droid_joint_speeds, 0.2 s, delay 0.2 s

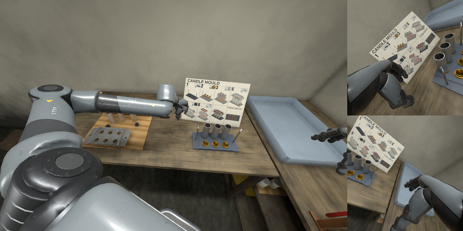R joints 2 90 6 130 74 -65 35, 515 -329 298, 0 -1 -100, 99 15 -1, 96, tips 17 -13 122, 29 106 123, 6 107 125, -18 107 121. L joints 49 81 -64 126 45 -55 66, 567 215 184, 1 -2 -100, -99 10 -2, 49, tips 17 -14 124, 27 -79 125, 6 -79 125, -13 -40 67. Torso joints 628. Base. Head 27 45. Camera 123 37 646, 63 32 -70, 46 -89 0

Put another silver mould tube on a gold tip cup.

[0.00, 0.00, 0.00, 0.00, 0.00, 0.00, 0.00, 0.00, 0.000, 0.000, 0.000, 0.000, 0.000, 0.000, 0.000, 0.000, 0.000, 0.000, 0.000, 0.000, -0.34, 0.66, 0.04, 0.01, 0.21, 0.66, -0.21, 0.49, 0.000, 0.000, 0.000, 0.000, 0.000, 0.000, 0.000, 0.000, 0.000, 0.000, 0.000, 0.000, 0.000, 0.000, 0.000, 0.00, 0.00, 0.00]
